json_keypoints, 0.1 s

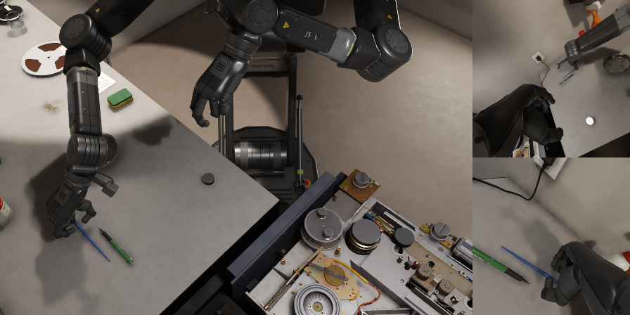R 565 -491 21, 0 0 -100, 72 -70 0, 12, tips 17 26 106, 18 63 107, 6 43 73, -10 40 65, -21 39 59. L 430 -147 285, 1 0 -100, -71 71 0, 52, tips 15 -13 125, 24 -80 126, 7 -80 126, -10 -40 66, -21 -39 59. Camera 1038 -103 932, -60 0 -80, 1 100 -1
{"right": {"points": [564.9, -491.1, 141.2, 553.8, -479.6, 21.2, 576.8, -501.9, 21.2], "thumb": [17.3, 26.1, 106.0], "index": [17.9, 62.9, 107.0], "middle": [6.0, 43.5, 73.2], "ring": [-10.0, 40.0, 65.1], "little": [-21.1, 38.9, 58.9]}, "left": {"points": [429.8, -147.3, 404.6, 404.9, -121.6, 284.5, 456.0, -172.5, 284.6], "thumb": [15.0, -13.0, 124.7], "index": [23.9, -79.9, 125.5], "middle": [6.5, -80.4, 125.5], "ring": [-9.7, -40.3, 66.1], "little": [-21.0, -39.1, 59.5]}}

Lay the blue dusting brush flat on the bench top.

{"right": {"points": [564.8, -491.1, 141.5, 557.0, -482.8, 21.5, 573.5, -498.8, 21.5], "thumb": [17.8, 35.1, 103.0], "index": [19.0, 55.4, 103.8], "middle": [6.0, 43.4, 72.2], "ring": [-10.0, 40.5, 63.8], "little": [-21.3, 38.9, 58.4]}, "left": {"points": [429.7, -147.5, 404.6, 404.8, -121.8, 284.6, 455.7, -172.5, 284.7], "thumb": [15.1, -13.0, 124.7], "index": [23.9, -80.1, 125.6], "middle": [6.8, -80.8, 125.5], "ring": [-9.8, -40.2, 65.9], "little": [-21.6, -39.2, 59.5]}}
